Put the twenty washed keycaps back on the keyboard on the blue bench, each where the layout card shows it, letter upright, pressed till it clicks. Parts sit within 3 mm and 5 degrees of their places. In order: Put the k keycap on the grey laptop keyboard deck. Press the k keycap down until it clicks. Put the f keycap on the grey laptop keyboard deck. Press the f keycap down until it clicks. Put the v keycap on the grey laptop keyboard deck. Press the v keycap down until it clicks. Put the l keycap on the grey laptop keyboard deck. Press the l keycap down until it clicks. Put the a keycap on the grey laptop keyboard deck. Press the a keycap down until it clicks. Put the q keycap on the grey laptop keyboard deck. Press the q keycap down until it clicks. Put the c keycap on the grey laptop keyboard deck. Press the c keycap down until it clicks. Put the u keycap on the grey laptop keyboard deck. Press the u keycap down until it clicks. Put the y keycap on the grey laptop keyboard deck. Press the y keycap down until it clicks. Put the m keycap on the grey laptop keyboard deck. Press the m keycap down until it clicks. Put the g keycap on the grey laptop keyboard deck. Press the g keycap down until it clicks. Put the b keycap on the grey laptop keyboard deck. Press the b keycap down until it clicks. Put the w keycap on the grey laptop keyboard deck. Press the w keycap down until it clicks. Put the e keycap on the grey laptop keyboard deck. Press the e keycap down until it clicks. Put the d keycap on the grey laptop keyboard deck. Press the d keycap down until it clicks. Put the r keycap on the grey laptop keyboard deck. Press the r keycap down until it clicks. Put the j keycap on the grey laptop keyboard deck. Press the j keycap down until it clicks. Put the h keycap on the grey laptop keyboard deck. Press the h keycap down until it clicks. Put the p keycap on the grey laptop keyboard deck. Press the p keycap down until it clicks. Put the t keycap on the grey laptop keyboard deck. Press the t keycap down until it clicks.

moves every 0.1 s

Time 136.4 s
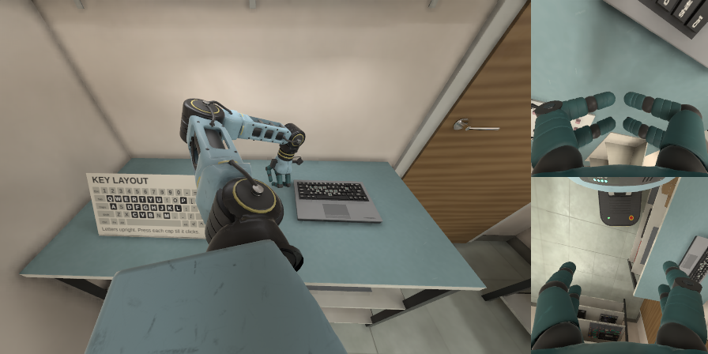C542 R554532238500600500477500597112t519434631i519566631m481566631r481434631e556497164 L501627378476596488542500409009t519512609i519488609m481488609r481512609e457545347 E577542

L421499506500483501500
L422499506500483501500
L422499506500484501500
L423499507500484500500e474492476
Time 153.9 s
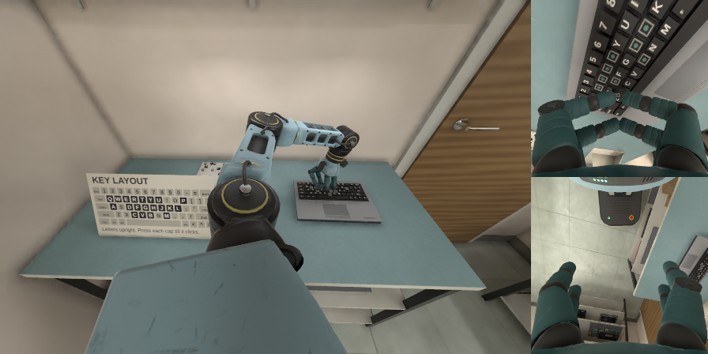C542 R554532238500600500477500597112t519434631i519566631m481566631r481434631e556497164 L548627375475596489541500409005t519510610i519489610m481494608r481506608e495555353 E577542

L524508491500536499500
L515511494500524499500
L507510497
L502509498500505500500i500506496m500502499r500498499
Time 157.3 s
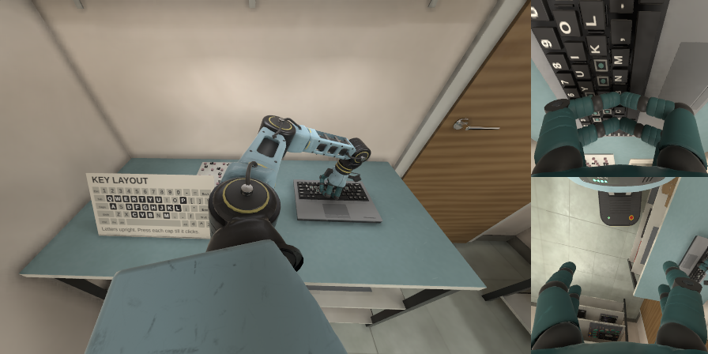C542 R553532238500600500477500597112t519434631i519566631m481566631r481434631e555497164 L556635373473596501497500400000t519507609i519494609m481494609r481506609e501557352 E577542

L500508499t500497499i500504498m500505497r500495497
Lt500495496i500508494m500509493r500491493
L499506499t500493495i500511492m500512490r500488490
Lr500488490
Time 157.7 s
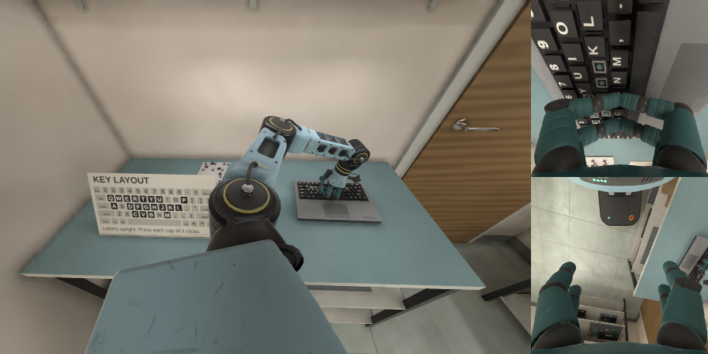C542 R554532239500600500477500597112t519434631i519566631m481566631r481434631e556497165 L557636373474596501497500400000t519505606i519495606m481495609r481505609e502558353 E577542

hold
Li500510494
L499503500
L499495500
L499486500m500511491r500489491
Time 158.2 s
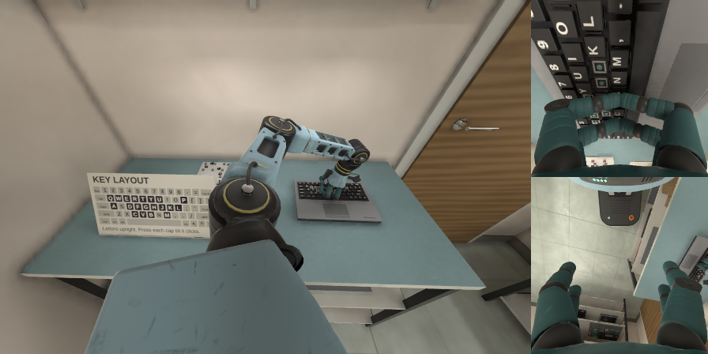C542 R554532239500600500477500597112t519434631i519566631m481566631r481434631e556497165 L556635373474596501497500400000t519505607i519495607m481495609r481505609e501558353 E577542

L495479500500496501500t500497498i500505496m500507494r500493494
L490476499500490501500t500504500i500497499m500498498r500502498
L478479500500478501500t500508501i500492501m500492500r500508500
L468485502500465500500i500492501m500492500r500508500
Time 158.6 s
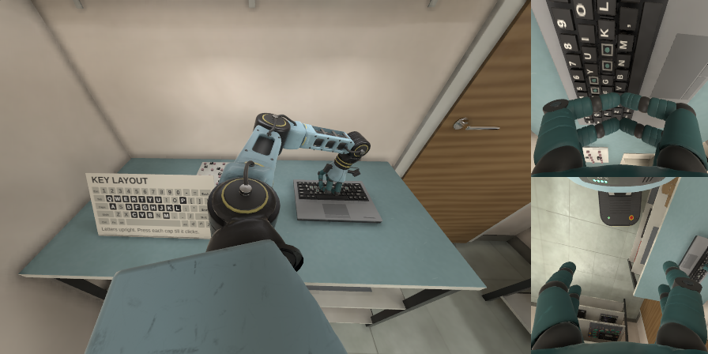C542 R553532238500600500477500597112t519434631i519566631m481566631r481434631e555497164 L553628373473596498508500400000t519509608i519492607m481493608r481508608e496556353 E577542

L458492505500452500500
L451497506499443500500t500502501
L449498507499439500500
L448499509499437501500
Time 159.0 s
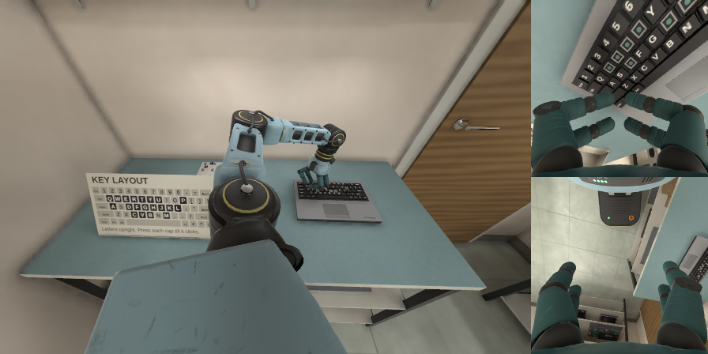C542 R553532238500600500477500597112t519434631i519566631m481566631r481434631e555497164 L537627375480596482566500425011t519514609i519487609m481487609r481514609e481554353 E577542

L449498510499437501500
Re501500501 L450499512499436500500e450494487
L451499514500436500500e451496484
L452500515499437500500e453498482
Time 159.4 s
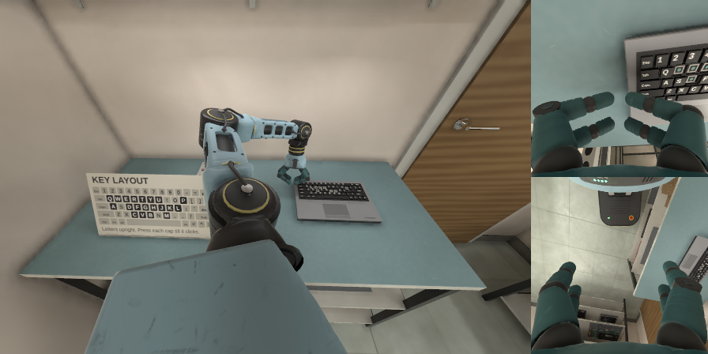C542 R554532238500600500477500597112t519434631i519566631m481566631r481434631e556497164 L521626379499596473600500493011t519514609i519486609m481486609r481514609e463551349 E577542

L451500518499437500500
L451499520500437500500
L449499522500437500500
L449498523500437500500e465494474
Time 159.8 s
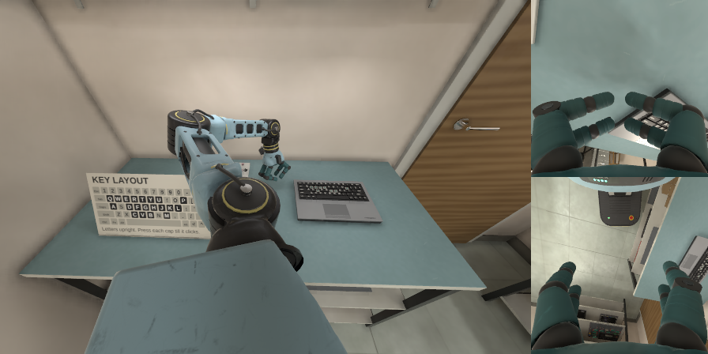C542 R554532238500600500477500597112t519434631i519566631m481566631r481434631e556497164 L504627386518596479576500565011t519514609i519486609m481486609r481514609e448549341 E577542

L447499525500437500500e470496476
L445499525500437500500e474495477
L443500526500437500500e478492478
L441499526500437500500e483491482
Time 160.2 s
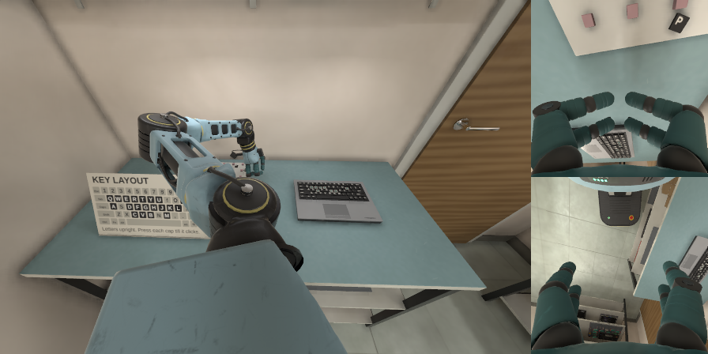C542 R554532238500600500477500597112t519434631i519566631m481566631r481434631e556497164 L485627396528596497509500600011t519514609i519486609m481486609r481514609e438547333 E577542

L439499526500437500500e487489484
L437499526500437500500e491489488
L436500525500437500500e496488493
L436502524500437501500e500491498
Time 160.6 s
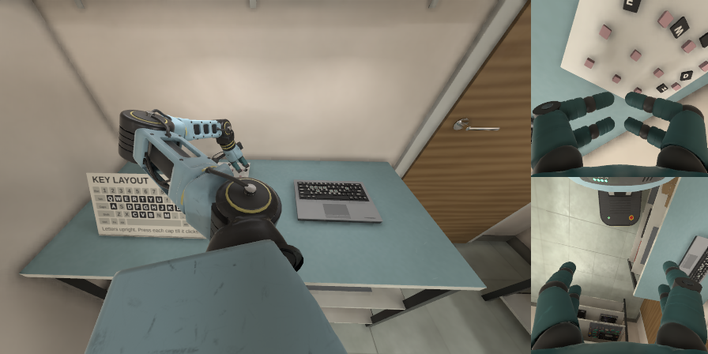C542 R554532238500600500477500597112t519434631i519566631m481566631r481434631e556497164 L464627406522596517437501578011t519514609i519486609m481486609r481514609e435543328 E577542

L440505520500443501500e504493504
L448508516500451501500e506497506
L462510511501464501500
L476512507501477501500
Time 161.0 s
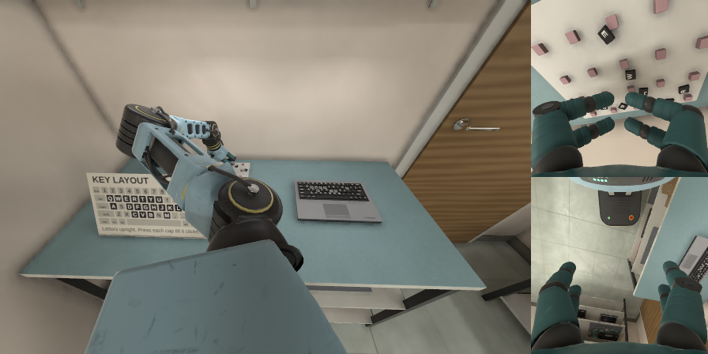C542 R554532238500600500477500597112t519434631i519566631m481566631r481434631e556497164 L444629412508596526404501527011t519514609i519486609m481486609r481514609e436542329 E577542

L488511503501489501500
L495509500
L499505499500499500500
hold
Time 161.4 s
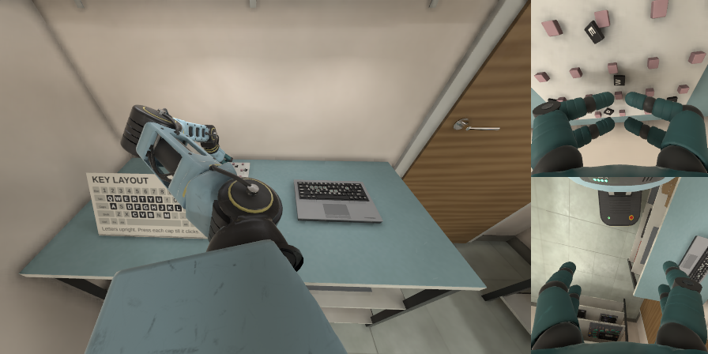C542 R554532238500600500477500597112t519434631i519566631m481566631r481434631e556497164 L441633413505596527401500517011t519514609i519486609m481486609r481514609e437543330 E577542

hold
hold
L501507499
L501515499
L500517499
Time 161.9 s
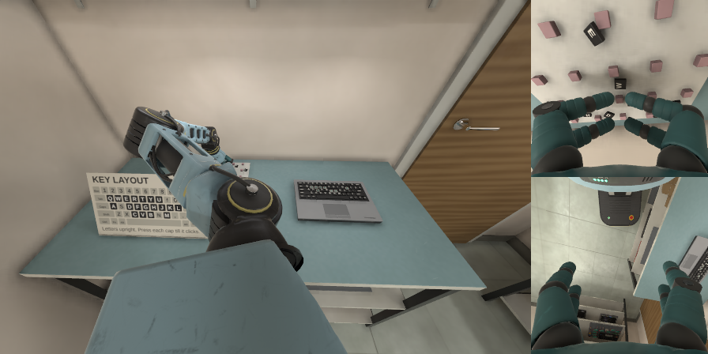C542 R554532238500600500477500597112t519434631i519566631m481566631r481434631e556497164 L441634413505596527401501517011t519514609i519486609m481486609r481514609e437545331 E577542

L499513499
L500508499
Lt500495500i500505500m500505500r500495500
hold
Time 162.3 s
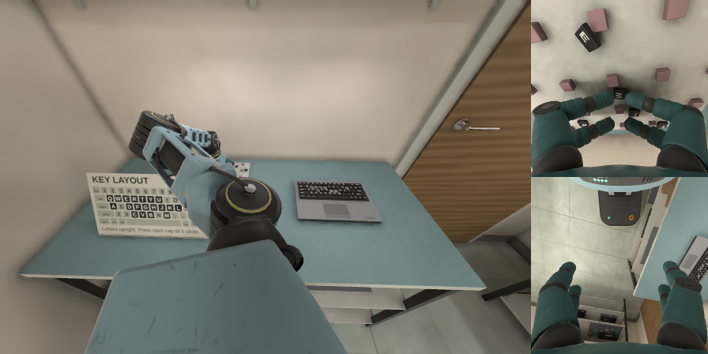C542 R554532238500600500477500597112t519434631i519566631m481566631r481434631e556497164 L441639413505596527401501517010t519513609i519487609m481487609r481513609e438547332 E577542

Lt500495500r500495500
Lt500501499i500499500m500505500r500495500
Lm500505500r500495500
Lt500499499i500501499m500503500r500497500
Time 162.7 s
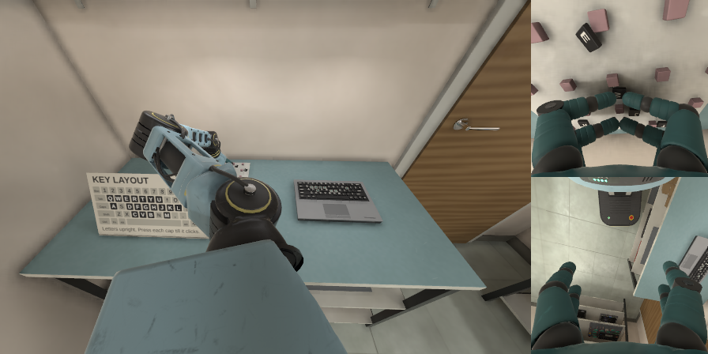C542 R554532238500600500477500597112t519434631i519566631m481566631r481434631e556497165 L441639413505596527401500517007t519511609i519489609m481493609r481507609e438547333 E577542

Lt500497499i500503498m500501498r500499498
Lt500496499i500505498m500502497r500498497
hold
Lt500496498i500506497r500497497
hold
Lm500502498
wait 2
L500496499
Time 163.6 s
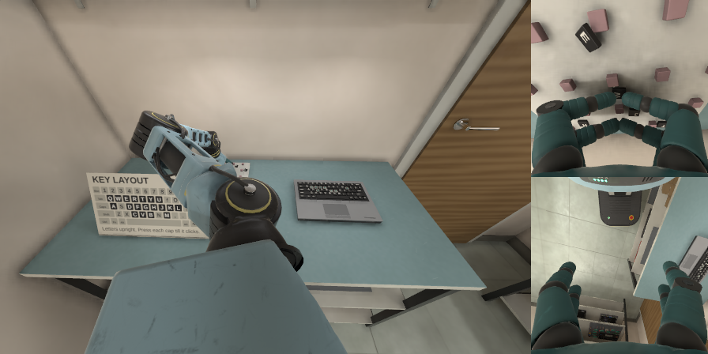C542 R554532238500600500477500597112t519434631i519566631m481566631r481434631e556497165 L441639413505596527401500517006t519510609i519489609m481494607r481506607e438547332 E577542

L500491499
L504484498500504500500t500497498i500505497m500501499r500499499
L510479497500510500500t500498499i500504498m500500501r500500501
L521477493500522500500
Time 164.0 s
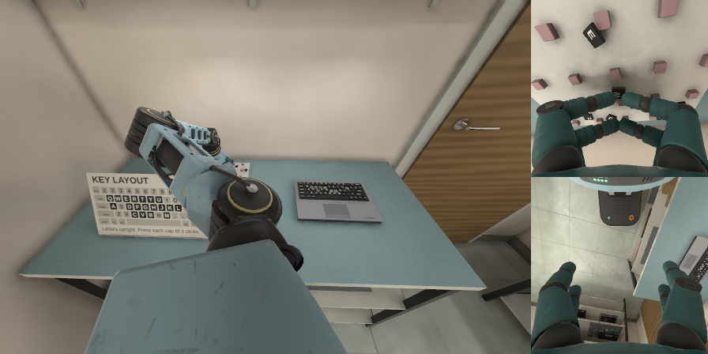C542 R554532238500600500477500597112t519434631i519566631m481566631r481434631e556497164 L442636413506596527402500519006t519510609i519488609m481493607r481506607e437544331 E577542

L532477490500534500500
L544480485500548500500i500505497m500501499r500499499e492503491
L553483482500557500500m500502498r500498498e494510495
L557489480500562499500t500497498i500505496
